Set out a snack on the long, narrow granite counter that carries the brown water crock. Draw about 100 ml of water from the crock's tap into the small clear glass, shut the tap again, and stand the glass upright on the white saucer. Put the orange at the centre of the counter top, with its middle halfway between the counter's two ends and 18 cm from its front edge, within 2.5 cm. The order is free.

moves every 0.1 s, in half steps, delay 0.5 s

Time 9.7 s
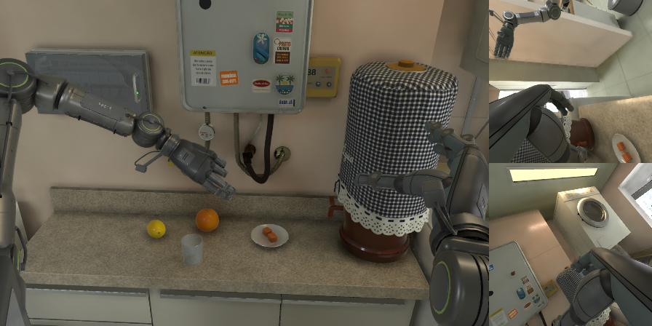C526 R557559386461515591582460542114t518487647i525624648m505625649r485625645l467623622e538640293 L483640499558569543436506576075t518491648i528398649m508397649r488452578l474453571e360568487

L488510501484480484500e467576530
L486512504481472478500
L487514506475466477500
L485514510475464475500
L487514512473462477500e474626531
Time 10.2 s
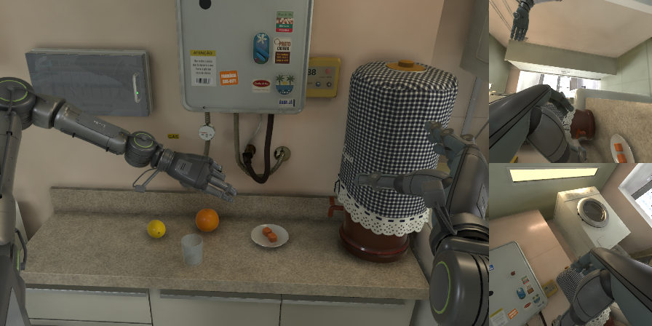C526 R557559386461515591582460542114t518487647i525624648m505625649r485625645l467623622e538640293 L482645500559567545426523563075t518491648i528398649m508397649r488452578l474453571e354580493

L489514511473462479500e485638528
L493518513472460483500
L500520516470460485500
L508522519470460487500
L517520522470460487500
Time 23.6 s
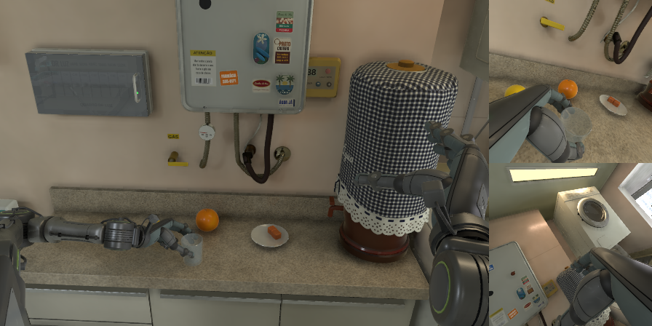C526 R557559386461515591582460542114t518487647i525624648m505625649r485625645l467623622e538640293 L459696507576564504505500400058t518482648i529406649m507407649r488452572l475452565e335671491

L504486500
L510472503r500498498l500499499
L527448509
L546430515500502500500
L573426523500506500500
L597434533500510500500
L617452536500514500500
L628464541502516500500
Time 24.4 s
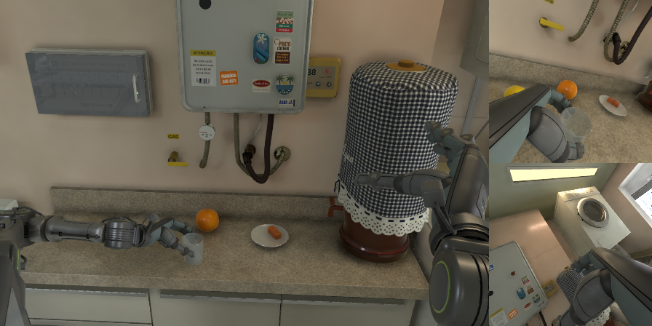C526 R557559386461515591582460542114t518487647i525624648m505625649r485625645l467623622e538640293 L460694507576564504505500400058t518482648i528406649m507407649r488449567l474451561e337669492

L634474540502518500500
L636478542502518498500
L638482540502518498500
L639486538502516498500
L641494534502512500500
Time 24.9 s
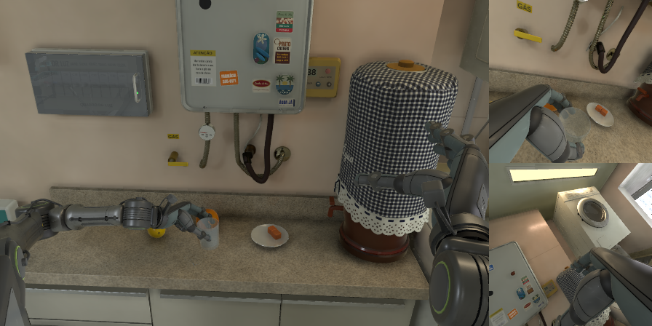C526 R557559386461515591582460542114t518487647i525624648m505625649r485625645l467623622e538640293 L478682513576565499499500400057t518482648i528407649m507407649r488449567l474451561e357673497

L641502531502510500500
L640512528
L640518524502504498500
L639528518
L637534514
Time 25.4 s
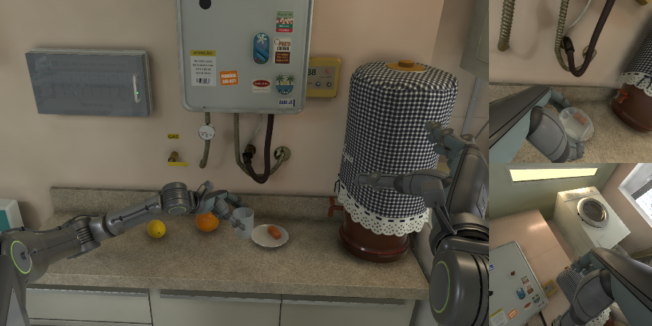C526 R557559386461515591582460542114t518487647i525624648m505625649r485625645l467623622e538640293 L505679522576565490487500401057t518482648i528407649m507407649r488449567l474451561e387684494

L630540511502496500500
L620542506502494500500
L593536503502492500500
L566528498
L536516498
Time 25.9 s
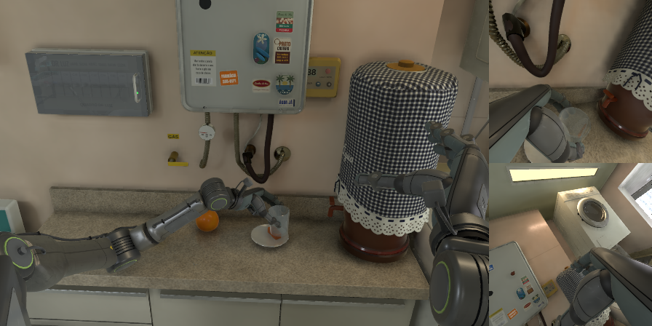C526 R557559386461515591582460542114t518487647i525624648m505625649r485625645l467623622e538640293 L534682527575565486482500402057t518482648i528407649m507407649r488449567l474451561e417687485

hold
hold
hold
hold
L504502502500500502500
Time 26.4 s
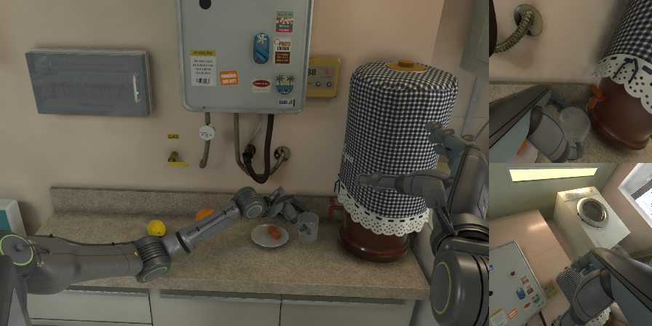C526 R557559386461515591582460542114t518487647i525624648m505625649r485625645l467623622e538640293 L555690529575565489484501401057t518482648i528407649m507407649r488449567l474451561e435685476

L513506505500500504500
L526512513501500508500
L537514520501500510500
L543512523
L543508525
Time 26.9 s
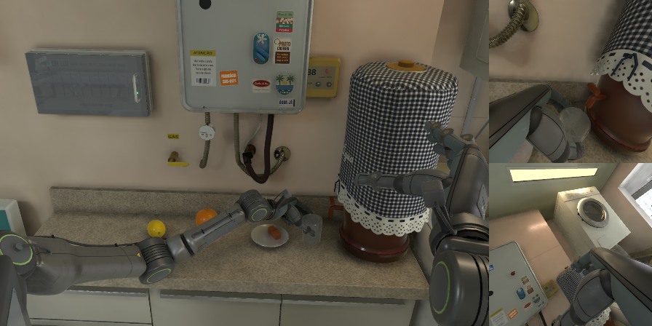C526 R557559386461515591582460542114t518487647i525624648m505625649r485625645l467623622e538639293 L556691529575565489485501401057t518482648i528407649m507407649r488449567l474451561e436685476

L544504527502500502500
L540500527
L531502520
L517506510t502487498i499506499m500506499
L506506503t501496500i500502500m500502500
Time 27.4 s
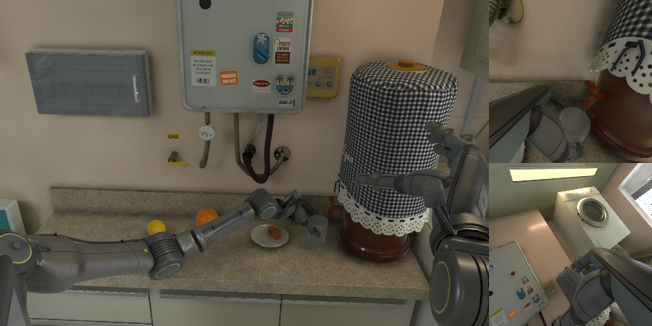C526 R557559386461515591582460542114t518487647i525624648m505625649r485625645l467623622e538639293 L563694533572569489485500401057t518482648i528407649m507407649r488449567l474451561e445678474

Lt500501500i500499500m500499500
hold
Li500499500m500499500
Lt500501500i500499500m500499500
Lt500503500i500497500m500497500
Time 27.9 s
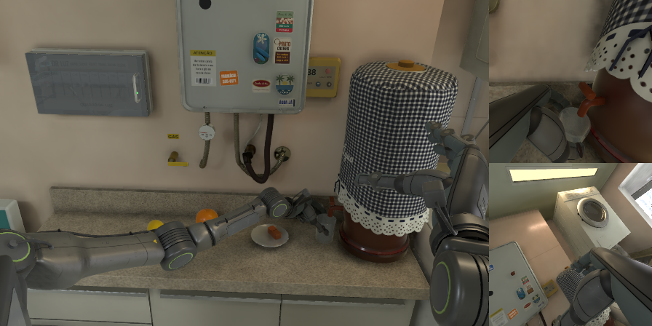C526 R557559386461515591582460542114t518487647i525624648m505625649r485625645l467623622e538639293 L569696538572569489484501401058t518483648i528407649m507407649r488449567l474451561e452669473

Lt500506500i500494500m500494500r500502503l500501502
Lt500508500i500491500m500491500r500501504l500501504
Lr500504505l501503505
Lm500496500r500502507l501502506
L495494495r500500505l500500504
Lr500499504l500499503
Lr500500503l501500502
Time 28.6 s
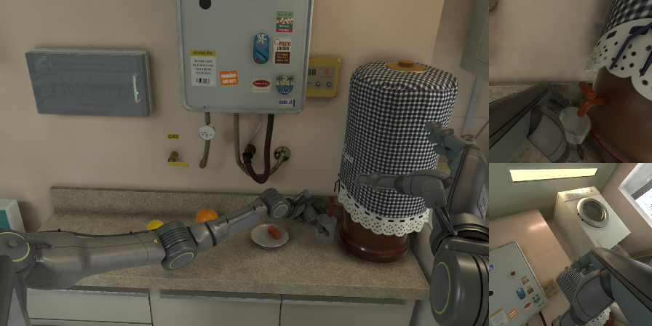C526 R557559386461515591582460542114t518487647i525624648m505625649r485625645l467623622e538639293 L569696538572569490485501401070t518489648i529401649m507401649r488450568l474451562e452669472

hold
Lr500500502l501500501
Lr500500501l500500501
hold
hold
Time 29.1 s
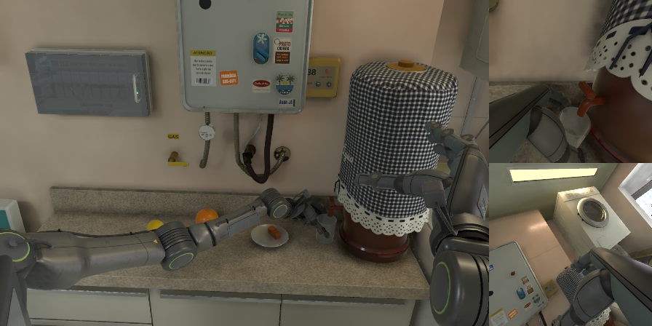C526 R557559386461515591582460542114t518487647i525624648m505625649r485625645l467623622e538639293 L569696538572569490485501401080t518493648i529396649m507396649r488452576l474453569e452670472

hold
L496488497500500498500
L494478497500502496500
L494464499497506490500
L492448501496510484500
L498438502493514479500
L505436505493516475500
L517442506492518471500t500497500i500503500m500504500
L525448509492518469500t500494500i500506500m500507500
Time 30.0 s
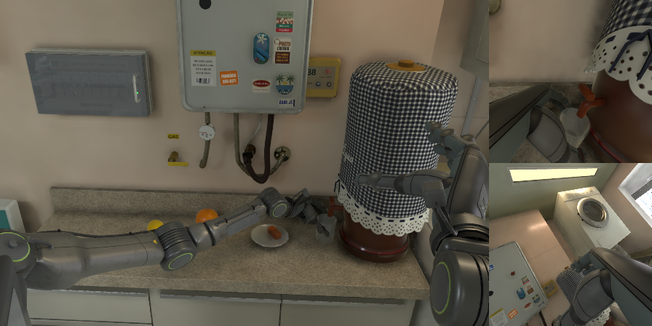C526 R557559386461515591582460542114t518487647i525624648m505625649r485625645l467623622e538639293 L569694538573568489484501401080t518493648i529396649m507396649r488452579l474453571e451670473

L523454507492516471500t500491500i500509500m500510500
L516462500495512478500t500489500i500510500m500510500
L507470493496506486500t500490500i500511500m500511500
L501478488t500490500i500511500m500511500
L497484488t499491500i500506500m500505500
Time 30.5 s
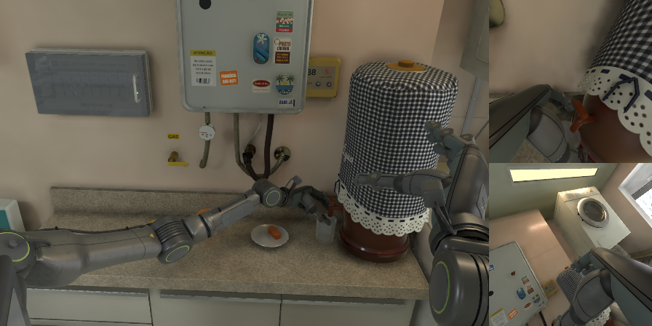C526 R557559386461515591582460542114t518487647i525624648m505625649r485625645l467623622e538639293 L572682539581553477473500404074t518491648i529399649m507399649r488452579l474453571e449665477

L495490491500500498500t499497500i500505500m500504500
L495494493t500497500
Lt500498499
Lt501494499i499504499m500503499r500500498l501500498
Lt501489497i499507498m500505498r500500496l501500497
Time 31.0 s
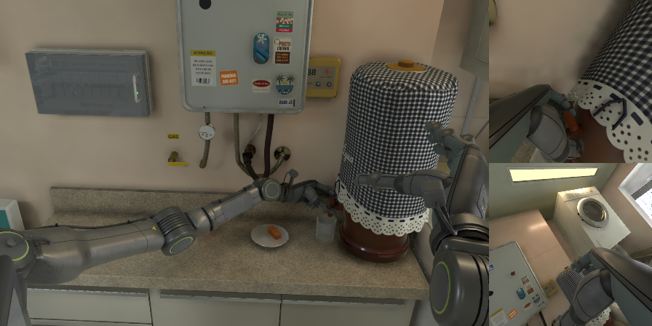C526 R557559386461515591582460542114t518487647i525624648m505625649r485625645l467623622e538639293 L575677538585544471468500405042t518475648i529415649m507415649r488452579l474453571e451661478

Lt501487497i499508498m500506498
Lr500500496l501499497
Lt500493499i499509499m500505499r500500497l501499497
Lr500500497l501499497
Li499510499m500503500r500499497l500500497
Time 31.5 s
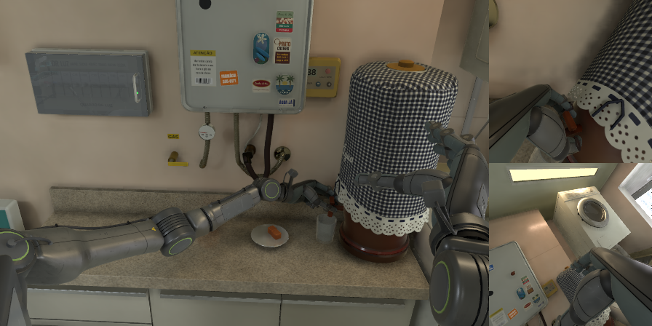C526 R557559386461515591582460542114t518487647i525624648m505625649r485625645l467623622e538639293 L574676538585544471468500405031t519468647i528417649m507420648r488452577l475453569e450662478

Lt500496500i499509499m500500501r500499497l500500497
Lt500499500i499507499m500498501r500499497
Lt500502500i499506499m500497501r499499497l500499498
Lt500503500i499505499m500497501r499499498
Lt500503501m500497501r499499501l500499501
